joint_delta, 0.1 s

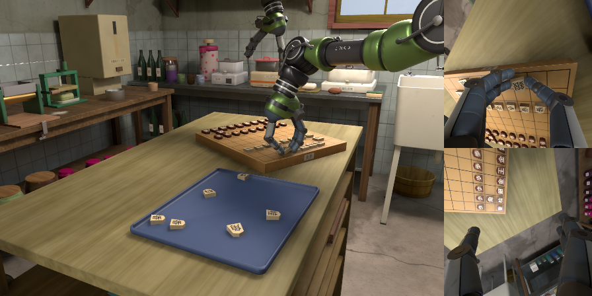R joints -1 55 31 5 -110 7, 745 -200 250, 26 0 -96, 96 -11 26, 126, tips 0 -75 146, 12 74 147, -12 74 147. L joints -20 6 78 -27 -74 -98, 499 87 51, -6 -21 -97, 56 80 -21, 18, tips 0 19 145, 12 -15 146, -12 -18 146. Torso joints 805. Base. Camera 81 911 349, 58 -75 -31, -79 -61 -1

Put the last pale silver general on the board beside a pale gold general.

L500501496499502501496t500498500i500500500m500503499 B500500500
